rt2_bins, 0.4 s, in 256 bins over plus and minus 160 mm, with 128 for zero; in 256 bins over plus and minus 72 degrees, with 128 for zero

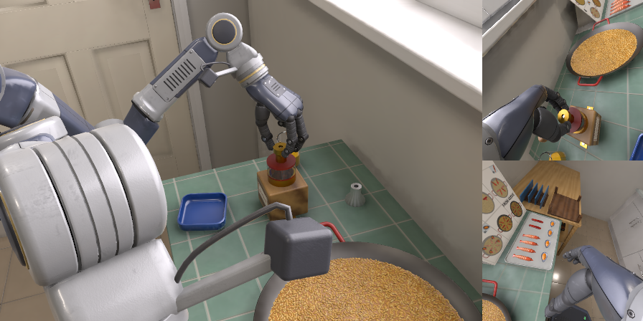R 458 -257 279, 25 18 -95, -2 -98 -19, 96, tips 15 -12 123, 21 106 124, 4 106 125, -13 107 122, -28 104 102. L 534 348 154, 0 0 -100, -84 54 0, 20, tips 15 -30 124, 24 -64 125, 7 -66 125, -10 -40 60, -21 -40 54. Base. Camera 481 -351 633, -3 81 -58, 100 -3 -8

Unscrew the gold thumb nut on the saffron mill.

0 128 128 128 128 128 128 0 128 128 128 128 128 128 128 128 128 128 128 128 128 128 128 128 127 128 128 128 212 240 127 134 131 128 126 129 128 126 129 128 127 127 128 127 126 128 128 128
